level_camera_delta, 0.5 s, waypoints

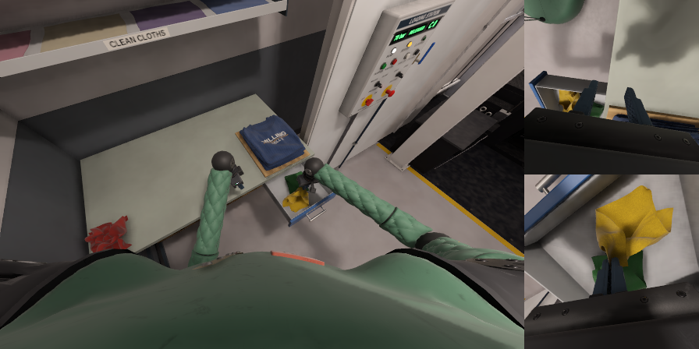R 240 881 457, 0 100 0, -97 0 -24, 3. L -114 758 419, 19 98 10, -45 0 89, 45. Base. Head 0 58. Camera 1665, 0 85 53, 100 0 0

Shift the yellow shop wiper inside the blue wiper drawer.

R553511509496566501497 L500500500 B500500500 E500499
